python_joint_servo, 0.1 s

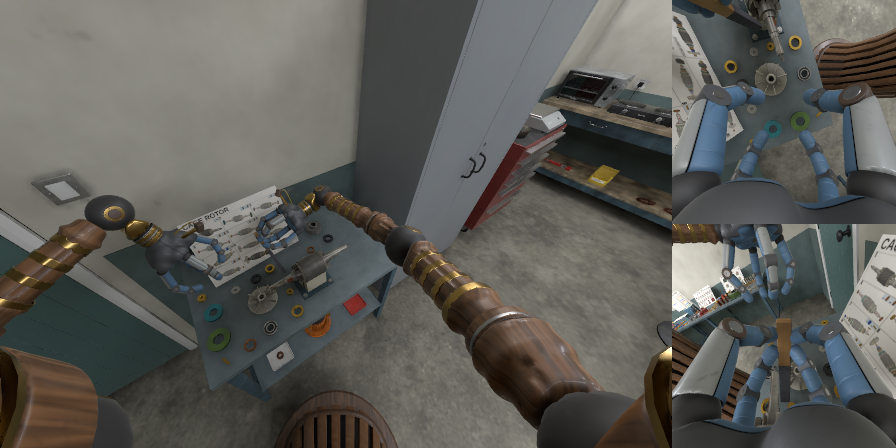R joints -2 62 -71 40 136 -87 61, 634 265 269, -63 75 -22, 38 5 -92, 24, tips 0 -23 176, 21 3 175, 4 21 175, -21 -2 175. L joints 92 70 -89 121 95 -89 91, 493 399 284, 0 -42 -91, -47 -80 37, 79, tips 0 49 179, 50 0 179, 0 -50 179, -49 0 179. Torso joints 469. Base. Head 0 46. Camera 117 5 894, 69 0 -72, 0 -100 0
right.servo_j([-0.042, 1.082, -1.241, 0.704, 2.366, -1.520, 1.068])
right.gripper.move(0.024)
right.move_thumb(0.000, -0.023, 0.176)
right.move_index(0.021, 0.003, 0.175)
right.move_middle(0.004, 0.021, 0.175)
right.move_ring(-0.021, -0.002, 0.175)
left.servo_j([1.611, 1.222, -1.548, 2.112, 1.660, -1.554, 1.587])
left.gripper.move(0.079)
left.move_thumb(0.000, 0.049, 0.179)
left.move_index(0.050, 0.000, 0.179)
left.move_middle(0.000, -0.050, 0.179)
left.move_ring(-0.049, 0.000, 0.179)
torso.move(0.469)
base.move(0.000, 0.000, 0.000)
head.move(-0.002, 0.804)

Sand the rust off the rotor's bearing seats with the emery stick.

right.servo_j([-0.038, 1.079, -1.240, 0.713, 2.364, -1.515, 1.067])
right.gripper.move(0.009)
right.move_thumb(0.003, -0.014, 0.171)
right.move_index(0.006, -0.012, 0.166)
right.move_middle(-0.011, 0.007, 0.167)
right.move_ring(-0.009, 0.012, 0.168)
left.servo_j([1.611, 1.222, -1.548, 2.111, 1.660, -1.555, 1.586])
left.gripper.move(0.080)
left.move_thumb(0.000, 0.050, 0.179)
left.move_ring(-0.050, 0.000, 0.179)
head.move(-0.004, 0.807)
